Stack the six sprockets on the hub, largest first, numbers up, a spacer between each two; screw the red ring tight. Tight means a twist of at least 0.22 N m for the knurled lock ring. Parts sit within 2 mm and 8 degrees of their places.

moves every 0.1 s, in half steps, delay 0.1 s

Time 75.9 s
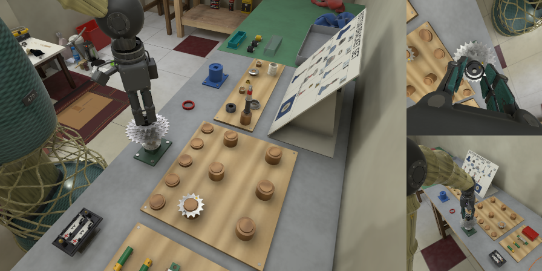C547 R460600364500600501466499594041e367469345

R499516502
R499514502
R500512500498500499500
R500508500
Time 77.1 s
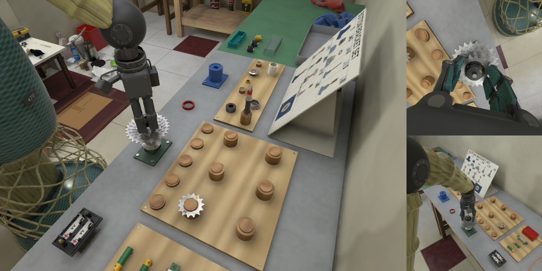C547 R460604364500600500466500594054e369469346

R501464498
R513440480500506500500
R528432456500510500516
R546460429502516501500
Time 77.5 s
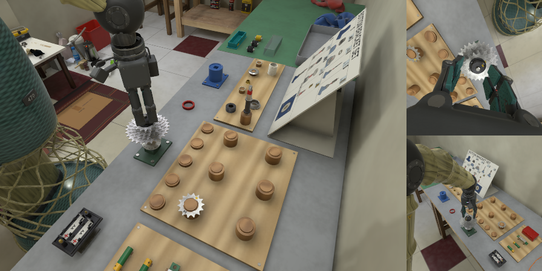C547 R462594361500600500468500595054e365468345

R560498407499520502500
R568524396499522502500
R567532398500524500500
R566532397498526499500
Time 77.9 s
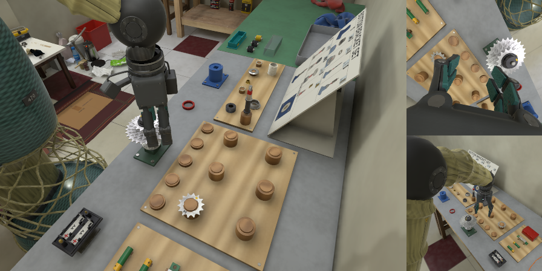C547 R476594338499600501485499599070e375473335

R564538400498524499500
R558556411498522499500
R549574424498520499500
R532578451498516499500
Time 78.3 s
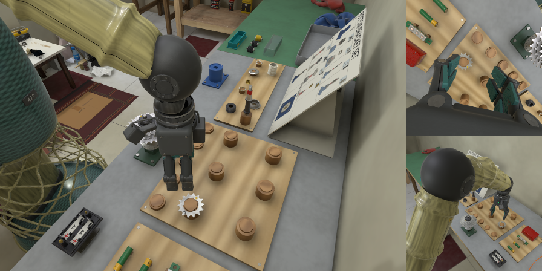C547 R487603320499600501500499600070e385480330

R515570476498512499500
R504552493
R501534498499504497500
R500520500
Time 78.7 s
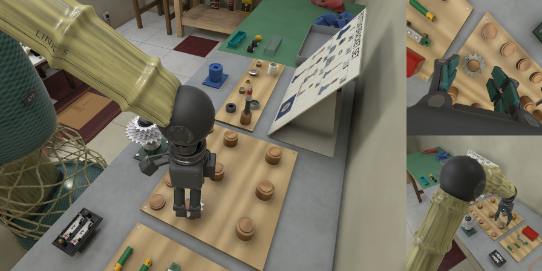C547 R491617315499600500507500600070e395487327

R500512500
hold
hold
hold
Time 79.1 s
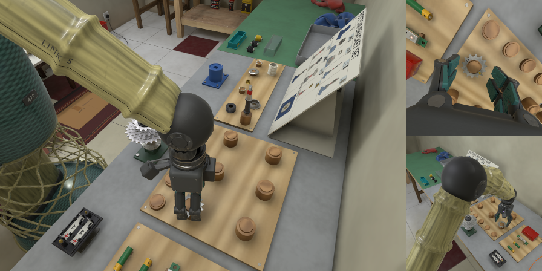C547 R491619315500600500508500600070e397488327

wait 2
R498514499
R496526498
R498526499
R500516500
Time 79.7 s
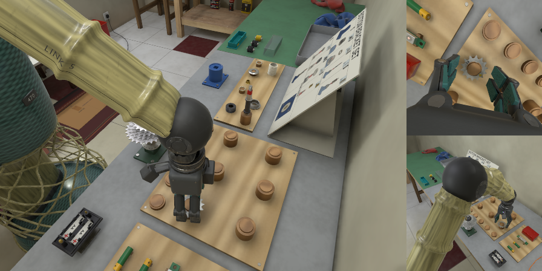C547 R490622315500600500508500600070e398489327

hold
R500502500500500500474
hold
hold
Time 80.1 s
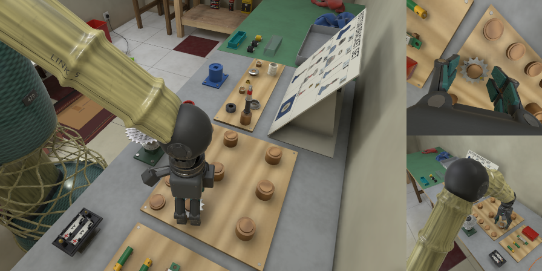C547 R491624315500600500508500600070e399490326

hold
R499498502
R498484504498496499500
R493468512498486499500
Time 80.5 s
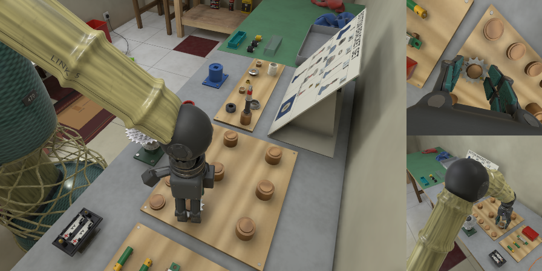C547 R491624315500600500508500600056e398489327

R477450535500468500500
R463440557502448501500
R455440573500430500500
R451444580500420500500
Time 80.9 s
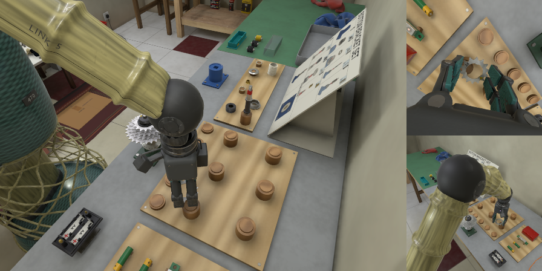C547 R486615322500600500485500599056e391484326

R452448579502418501500
R452450574502418501500
R452452574502416501500
R454452575501418503500e462496451
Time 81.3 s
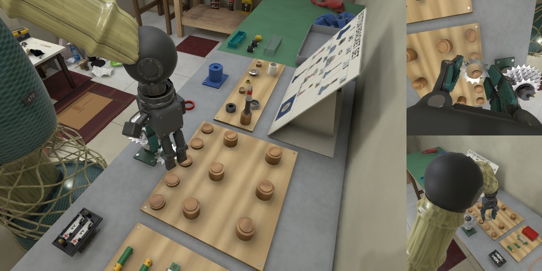C547 R476603338501600500431501572056e378478321

R453452577501420503500e468498454
R453456577502424501500
R457476570502438501500
R466496557502454501500
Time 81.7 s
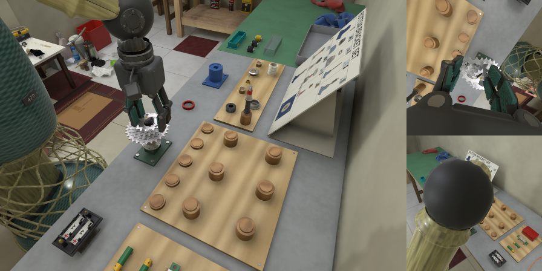C547 R466593355500600499402500520056e370476313

R479514536502470501500
R490524519502480501500
R495524509502488501500
R499520502502492501500
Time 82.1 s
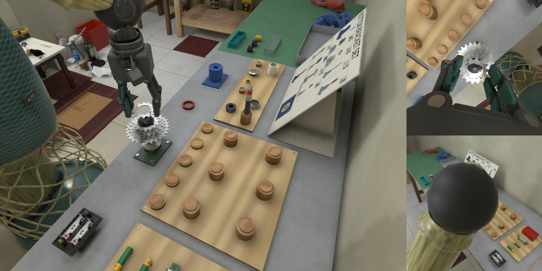C547 R460595364500600500400500494056e371477311

R500512500
R500508500
R499504502
hold
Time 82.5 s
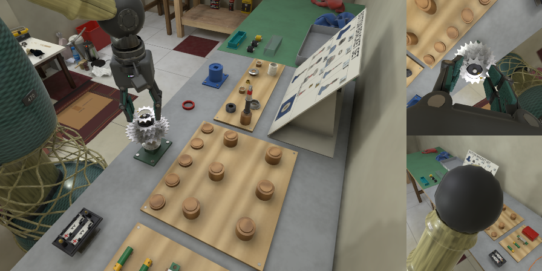C547 R460598364500600501400500491056e373478310

hold
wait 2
R499502502
R496506503
R497514501
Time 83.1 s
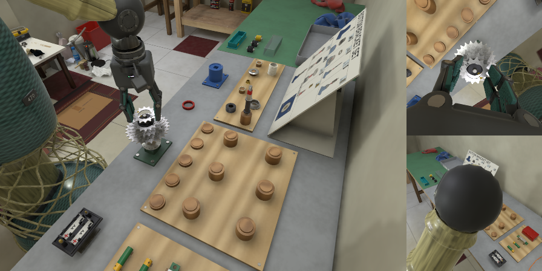C547 R460599364500600500400500491056e373478310

R499518502
R500516500
R500510500
R500508500
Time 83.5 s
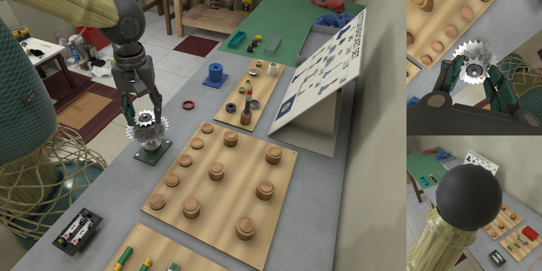C547 R460602364500600500400500491056e374479311

R500510500
R499508502
hold
hold
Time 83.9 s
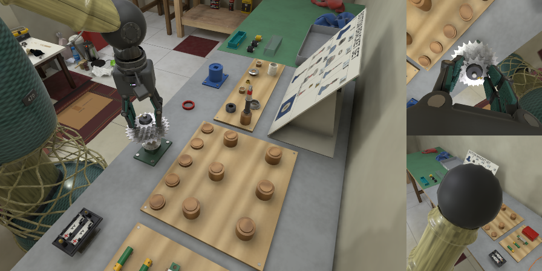C547 R460604364500600500400500491056e375479311

hold
R500502500500500500515
R500502500500500500514
hold
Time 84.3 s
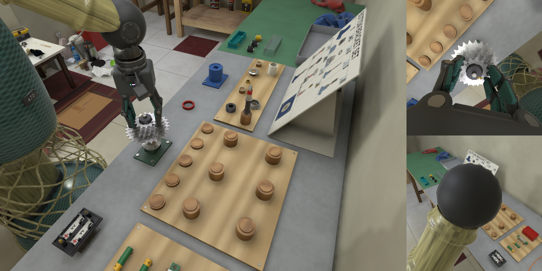C547 R460604364500600500400500491067e376479311

hold
R500490500
R502474501
R507464517
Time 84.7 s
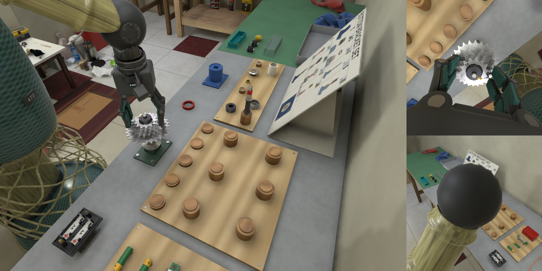C547 R460604364500600500400500491070e375479311

R520462544
R533478574500498500485
R543504595
R547522604
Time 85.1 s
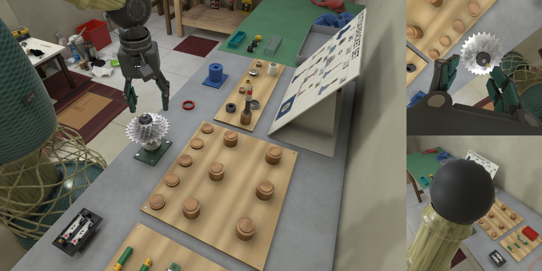C547 R465597376500600500400500490056e380479321

R551528606500500500500
R548530607
R546534606
R543548595
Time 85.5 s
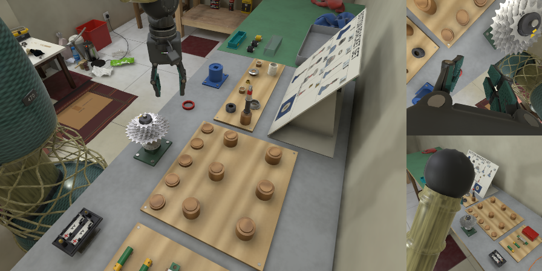C547 R475602395499600500401499490055e392483334

R539568581
R528578558
R515572532
R505554512
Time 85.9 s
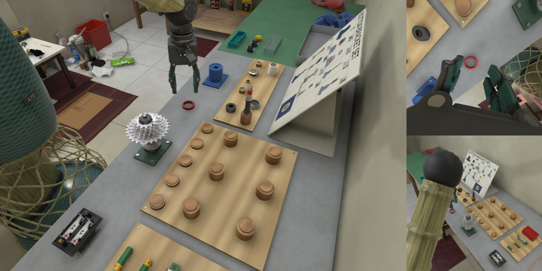C547 R483615413499600500401499490055e405491350

R499536502
R498524499
R500514500
R500506500
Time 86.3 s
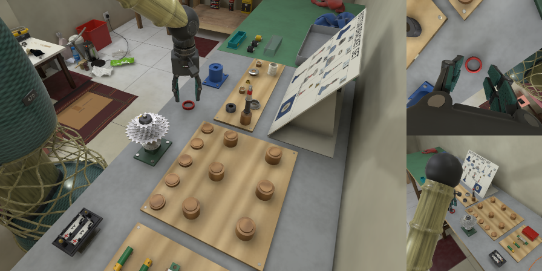C547 R483625414499600500401499490055e409495353

hold
hold
hold
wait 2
R500510500
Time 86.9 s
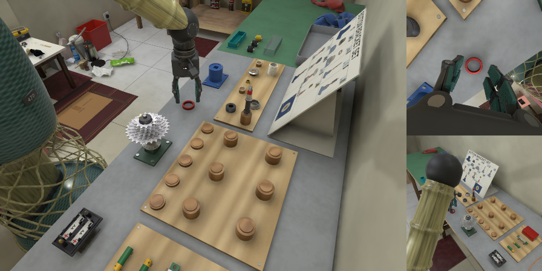C547 R483625414500600500401500490055e409495353

R501522503
R501530503
R501532503
R500524500
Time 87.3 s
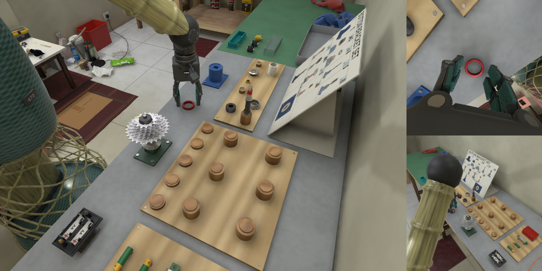C547 R484630415500600500401500490055e411497354

R500514500
hold
R500500500500498500474
hold
